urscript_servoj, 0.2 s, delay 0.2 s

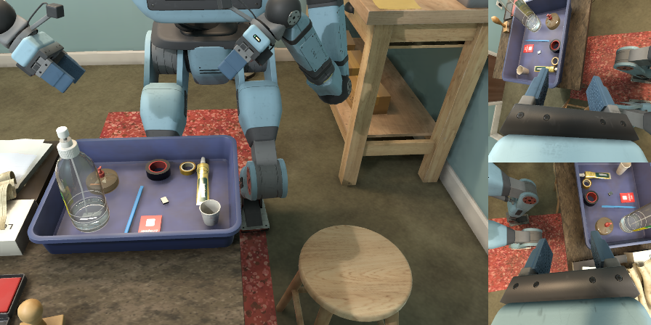R joints 25 82 -40 135 -79 45 -57, 394 -282 932, 17 71 -69, 97 0 24, 66. L joints 9 12 -30 141 37 -90 132, 376 50 932, 33 -71 -62, -88 0 -47, 65. Torso joints 233. Camera 1200 38 1349, -77 5 -64, 6 100 0
servoj([0.4442, 1.4229, -0.6996, 2.3579, -1.3758, 0.7872, -1.0035]) # right
rq_move(76) # right
servoj([0.1513, 0.2179, -0.5196, 2.4655, 0.6535, -1.5692, 2.3061]) # left
rq_move(77) # left
set_torso([0.233])

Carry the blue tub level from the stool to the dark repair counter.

halt
